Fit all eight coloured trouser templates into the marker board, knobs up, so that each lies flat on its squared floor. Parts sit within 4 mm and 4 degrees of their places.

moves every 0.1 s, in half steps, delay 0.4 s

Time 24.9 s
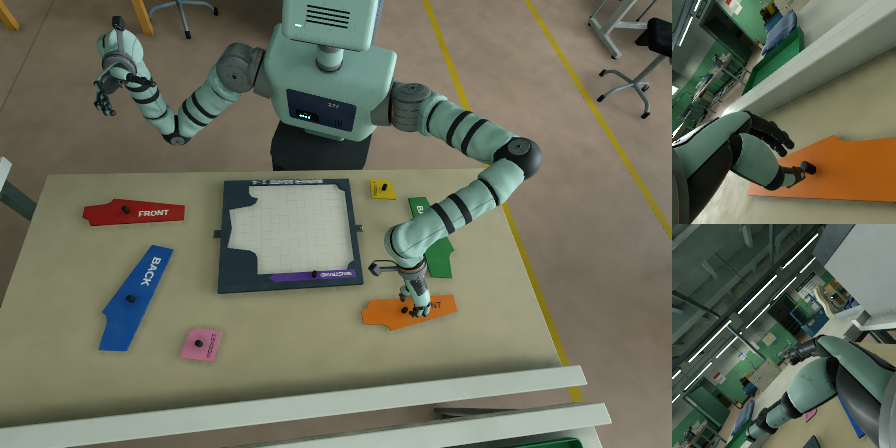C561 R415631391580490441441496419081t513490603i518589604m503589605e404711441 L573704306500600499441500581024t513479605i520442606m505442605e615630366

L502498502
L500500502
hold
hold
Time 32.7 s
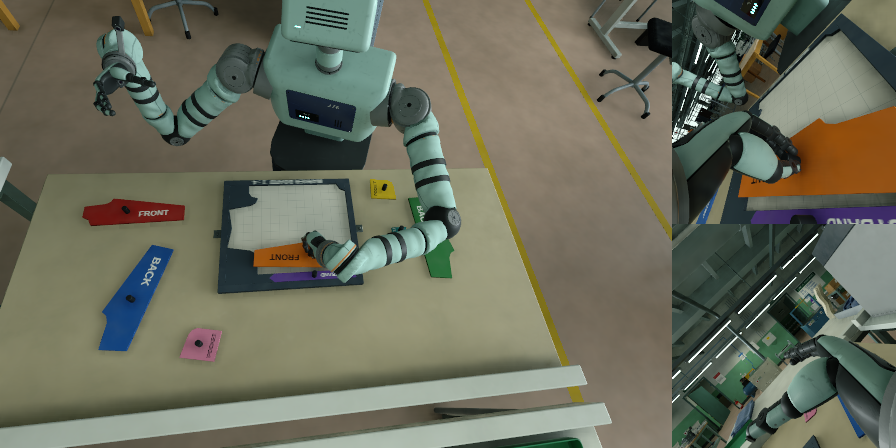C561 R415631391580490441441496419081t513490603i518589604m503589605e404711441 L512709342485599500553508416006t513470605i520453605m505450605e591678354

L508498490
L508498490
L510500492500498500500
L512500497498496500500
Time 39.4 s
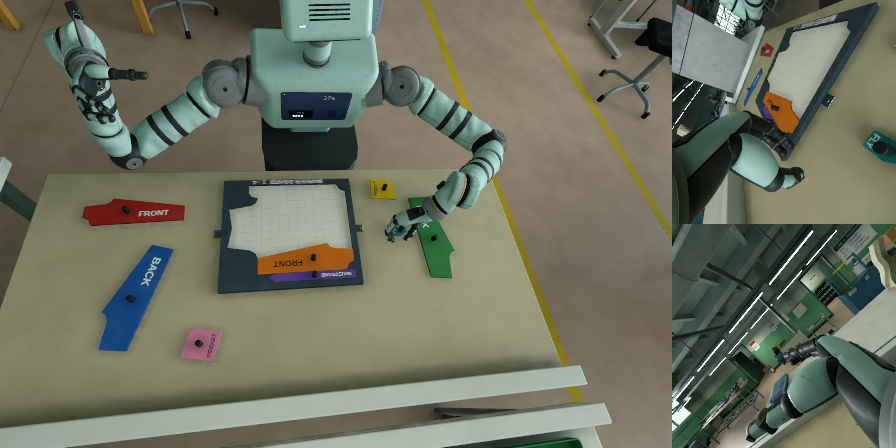C561 R429606365595490471471496404081t513490603i518589604m503589605e390686398 L570695349500596473599503510023t512479604i519443606m505442605e634673417

L563512521520448509500
L561516521524452509500
L553522523526458509500
L537528516520468507500
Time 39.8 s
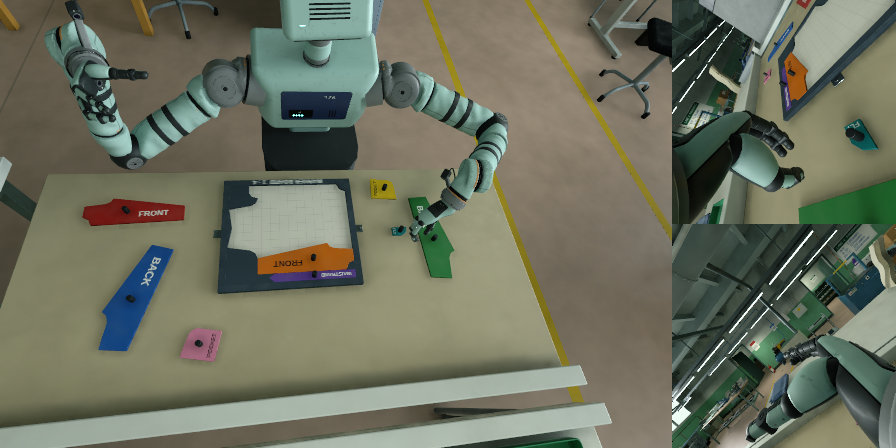C561 R429606365595490471471496404081t513490603i518589604m503589605e390686398 L587696354504597478583509555023t512479604i519443606m505442605e641673437

L520530509512478503500
L508520506506488500500
hold
L498498502
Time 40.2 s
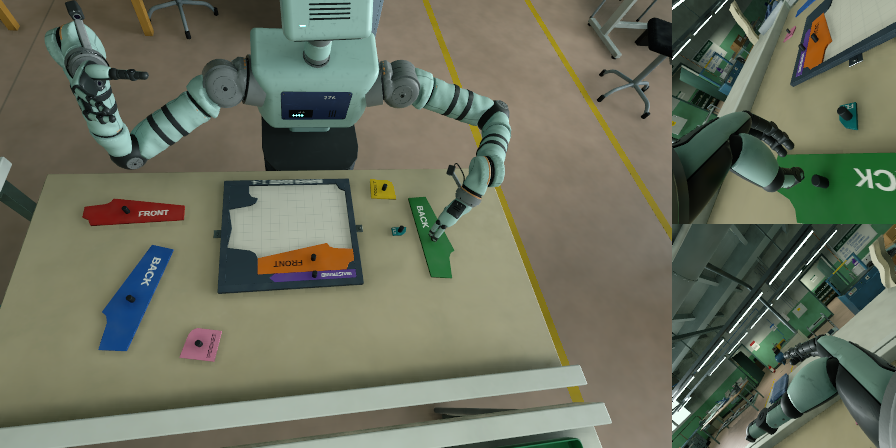C561 R429606365595490471471496404081t513490603i518589604m503589605e390686398 L599701358501600496559502581023t512479604i519443606m505442605e642672444

hold
L500498502
L498512502498500500500
L496526502
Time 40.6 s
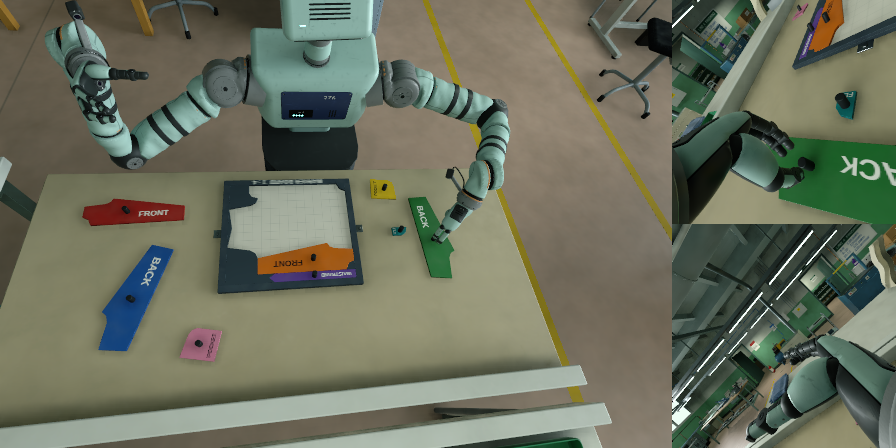C561 R429606365595490471471496404081t513490603i518589604m503589605e390686398 L601705359500600500552499585023t512479604i519443606m505442605e642672445

L498526502
L500522502t500498500i501504500m500503500
L500514502t500496500i501506500m500505500
L500504502m500505500
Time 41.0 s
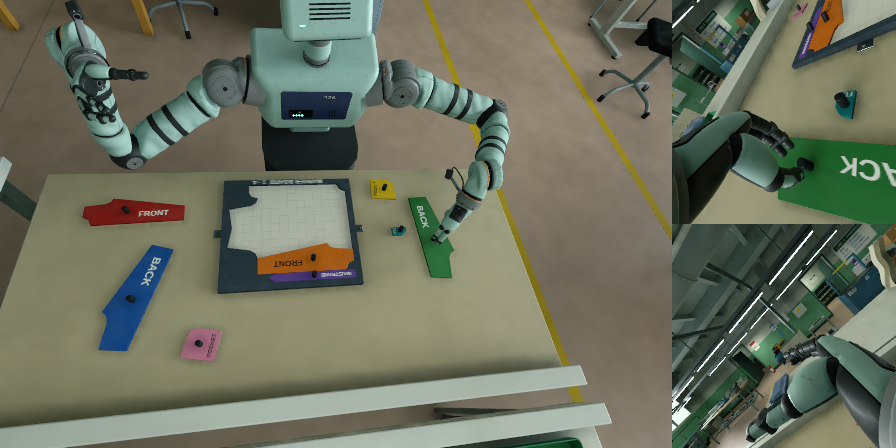C561 R429606365595490471471496404081t513490603i518589604m503589605e390686398 L601707359500600500552500585023t512479604i519443606m505442605e641674445

L500500502t500496501i500506500m500505500
Li500506500m500505500
Lt500496500i500506500m500505500
Lt500500499i500507500m500505500
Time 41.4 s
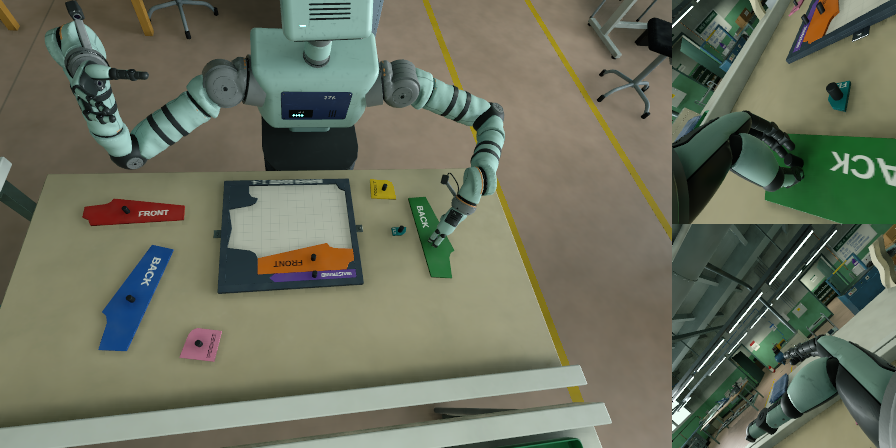C561 R429606365595490471471496404081t513490603i518589604m503589605e390686398 L600712359500600500552500585020t512477604i520445606m505445605e641676445

Li499506500m500505500
Li499502499
L500498502t501491498i499504498m500502498
Lt502484496i499505497m500502497
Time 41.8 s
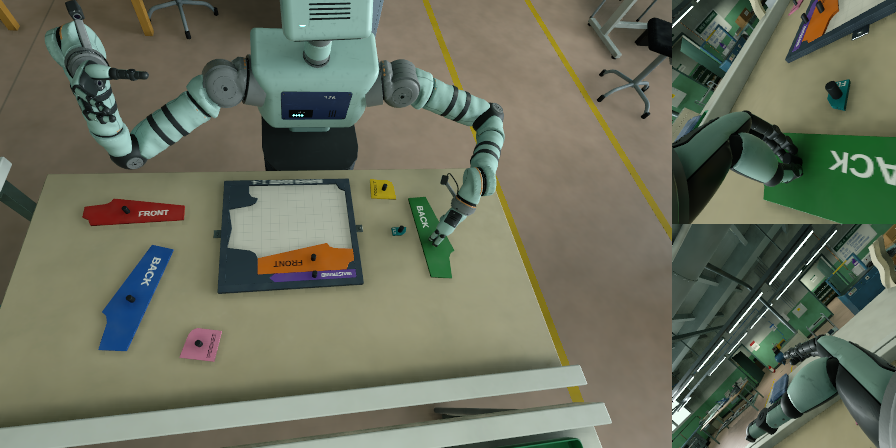C561 R429606365595490471471496404081t513490603i518589604m503589605e390686398 L601712359500600500552500585009t512474605i521452606m505451606e641676446

L500496502t502480494i498507497m500504497
Lt502483495m500506497
L500494502t502485495i497509497
L500490502
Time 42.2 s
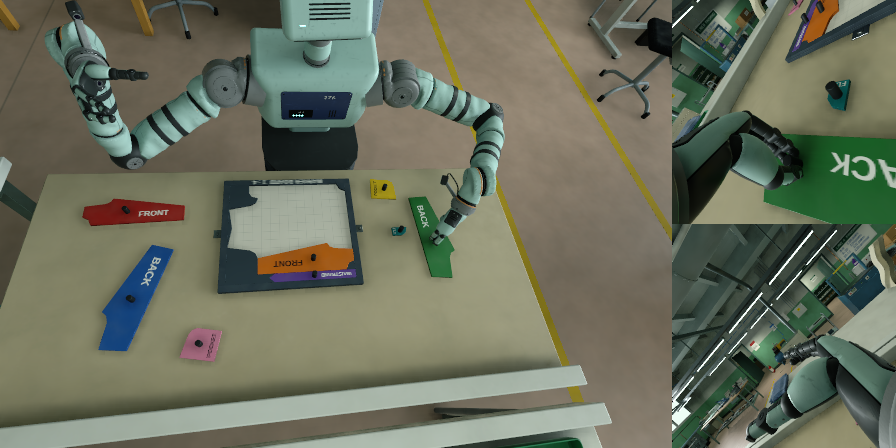C561 R429606365595490471471496404081t513490603i518589604m503589605e390686398 L600712359500600500552500585008t512476604i520455606m505454606e641677445

L500486502
L500482502
L500476502
L500468502
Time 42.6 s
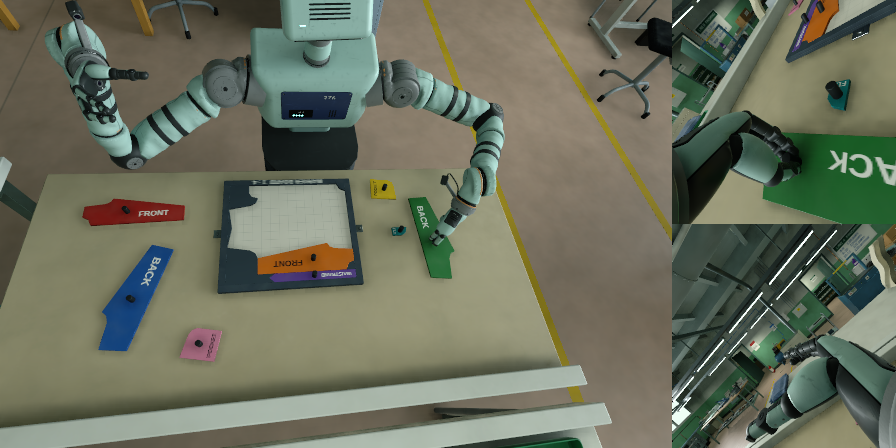C561 R429606365595490471471496404081t513490603i518589604m503589605e390686398 L601712359500600500552500585006t512472604i520454606m506453605e641676445

L500462502
L500462502
L500474502
hold
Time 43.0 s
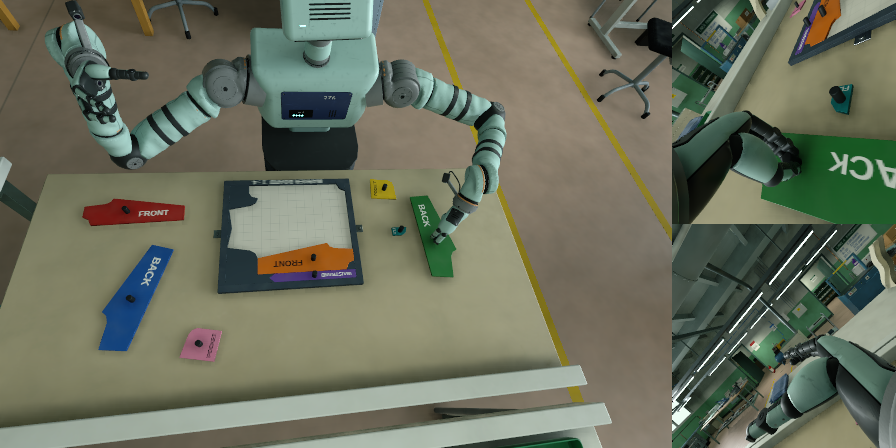C561 R429606365595490471471496404081t513490603i518589604m503589605e390686398 L601708359501600500552500585006t512472604i520454606m506453605e641674445

hold
hold
L486474497500506502500t502487496i498509497
L467454488500516502500t502488496i498508497
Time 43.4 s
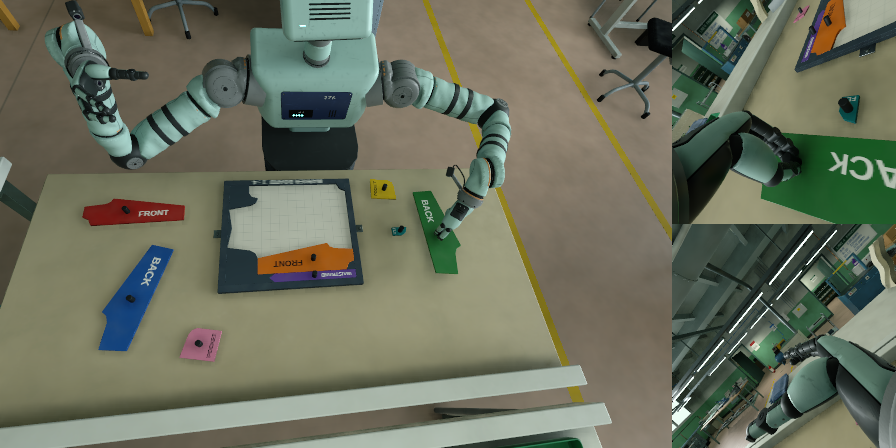C561 R429606365595490471471496404081t513490603i518589604m503589605e390686398 L601702359501600500552500585006t512472604i520454606m506453605e642671444

L435460477500526500500m499506497
L408474466500532500500t502489496i498507497
L394482463500538502500t502489497
L387488467500544502500
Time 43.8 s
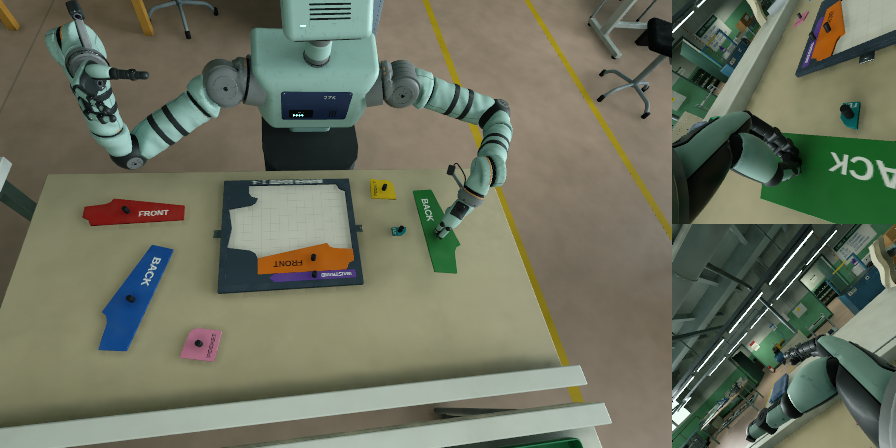C561 R430606365595490471471496404081t513490603i518589604m503589605e390686398 L598699358500600500555500583006t512472604i521454606m506453605e642671443

L385492470500548502500i498506498m500505498
L383494474498548502500
L383496480498550502500
L383498486500550502500
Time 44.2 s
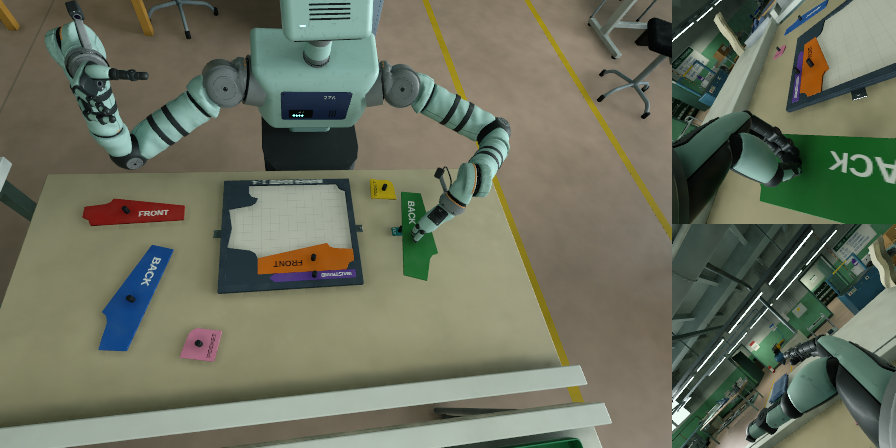C561 R429606365595490471471497404081t513490603i518589604m503589605e390686398 L575694350500600501578500563006t513472604i521455606m505453605e635672419

L380498492500550502500t501490497
L380500496500552502500
L380500502500552502500
L381500510500550502500
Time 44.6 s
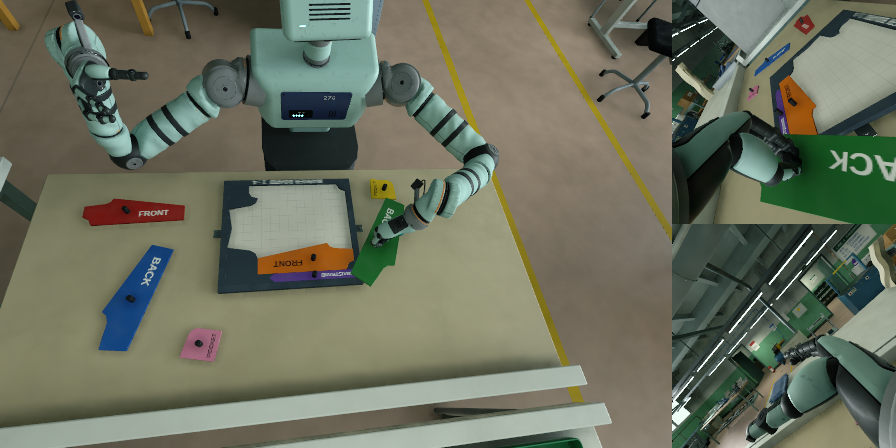C561 R429606365595490471471496404081t513490603i518589604m503589605e390686398 L553694345500600501594500534006t513472604i521454606m505453605e625674403

L383500516500548502500
L383500524500546502500
L384500531500544502500
L388502537500542502500e393496475
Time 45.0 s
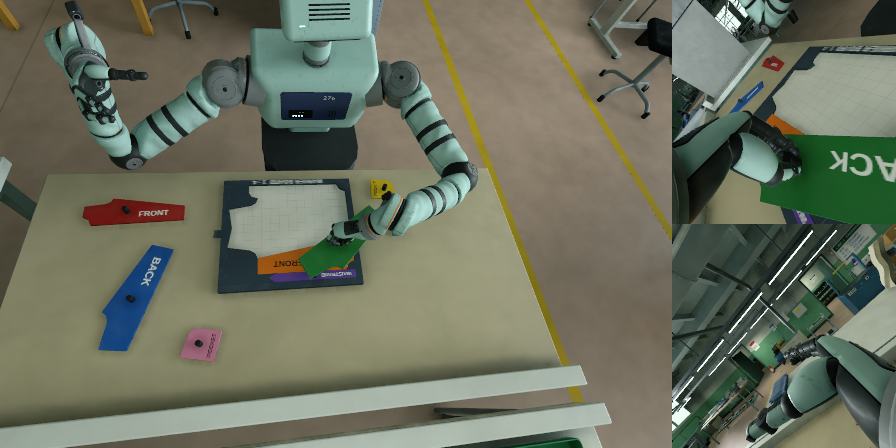C561 R429606365595490471471497404081t513490603i518589604m503589605e390686398 L523695345500600502600500491006t513472604i521454606m505453605e601672382

L402510537500536502500
L420522536500530502500
L455534524498518502500
L486538509
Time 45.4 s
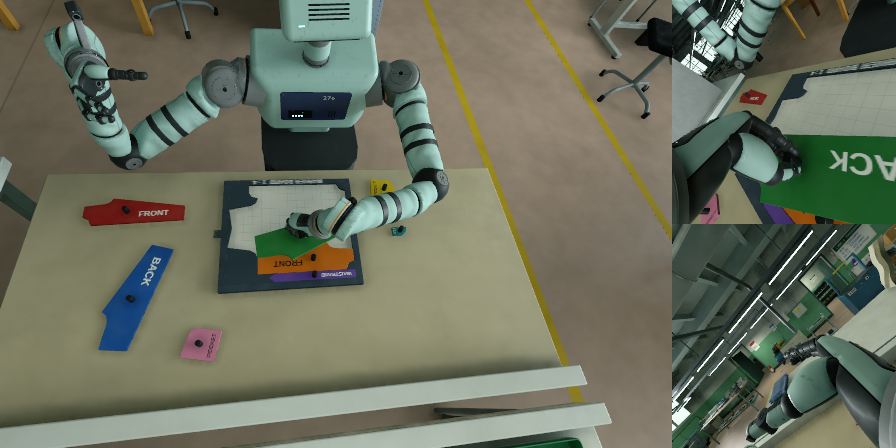C561 R429606365595490471471497404081t513490603i518589604m503589605e390686398 L501695350501600503592500461006t513472604i521455606m505453605e583669375

L500524504500502502500
hold
hold
hold
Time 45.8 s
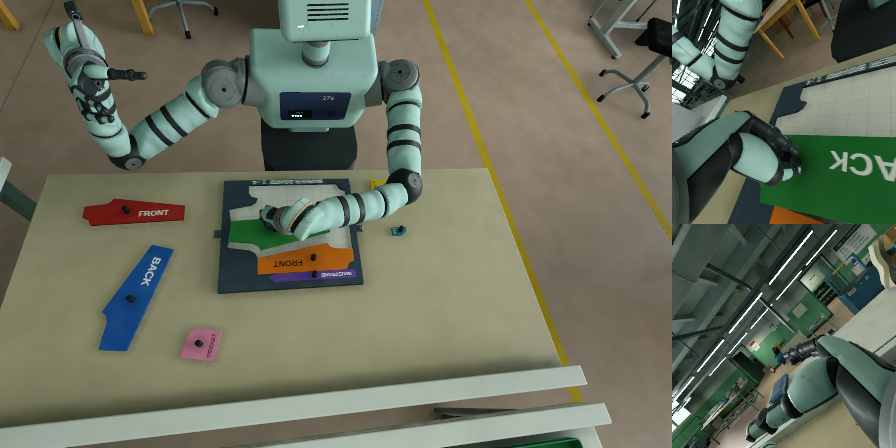C561 R429606365595490471471496404081t513490603i518589604m503589605e390686398 L486703356501600503584501445006t513472604i521455606m505453605e567671374

hold
L504496502
L504494502
hold
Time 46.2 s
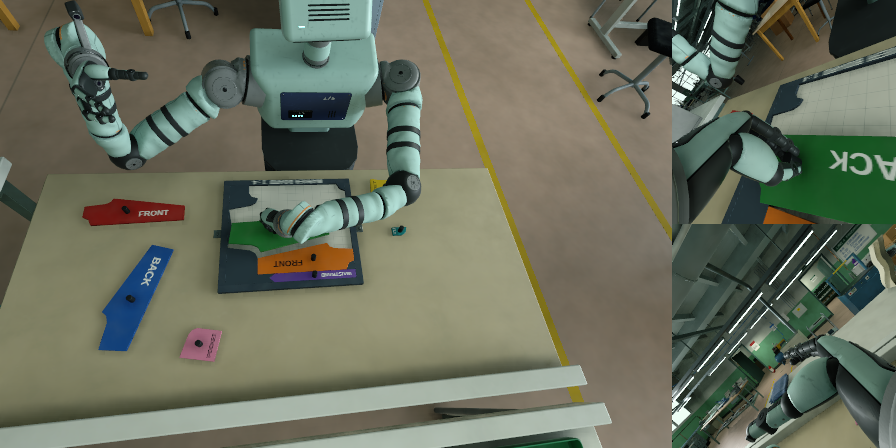C561 R429606365595490471471496404081t513490603i518589604m503589605e390686398 L486704356500600503583501445006t513472604i521455606m505453605e567672374

hold
hold
L502512502504506496500
L502526502508512492500
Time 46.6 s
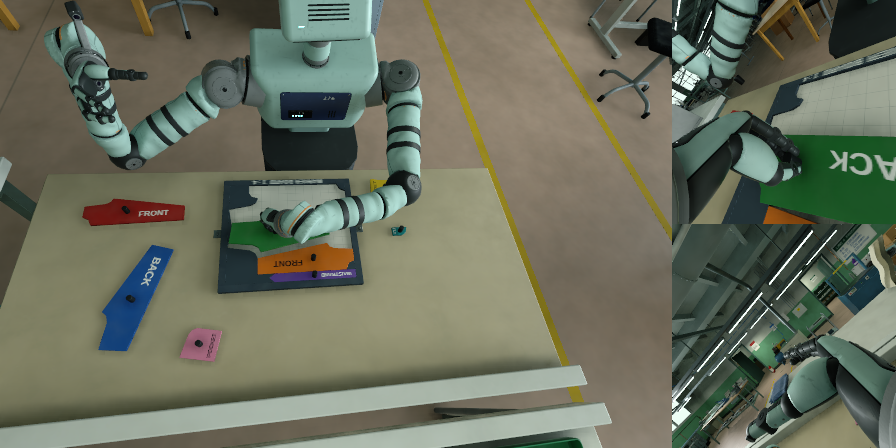C561 R429606365595490471471496404081t513490603i518589604m503589605e390686398 L486704356500600503583501445006t513472604i521455606m505453605e567672374

L502522502506510494500
L502512502502504496500
L504506504
L502504502
L498500496
